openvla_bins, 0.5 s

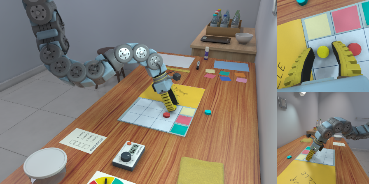R 157 64 1047, 44 87 24, -38 42 -82, 45. Camera 549, -1 -89 -45

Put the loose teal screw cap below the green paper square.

145 110 115 130 127 131 124
